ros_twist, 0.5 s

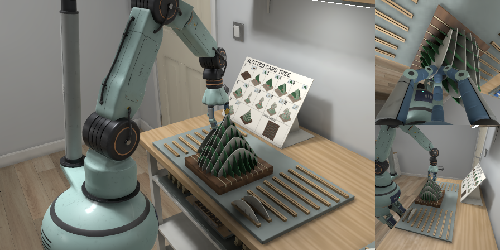R 403 121 164, -3 -13 -99, 1 -99 13, 0, tips 0 -10 147, 5 5 146, -5 4 146. Base. Camera -313 -957 797, 43 79 -43, 86 -50 -5

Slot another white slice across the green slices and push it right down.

twist: {linear: {x: 0.000, y: 0.001, z: 0.000}, angular: {x: -0.01, y: -0.01, z: 0.00}}
gripper: {position: 0.015}
thumb: {thumb_x: 0.000, thumb_y: -0.018, thumb_z: 0.003}
index: {index_x: 0.021, index_y: 0.010, index_z: 0.003}
middle: {middle_x: -0.020, middle_y: 0.012, middle_z: 0.003}
cmd_vel: {linear: {x: 0.000, y: 0.000}, angular: {z: 0.000}}
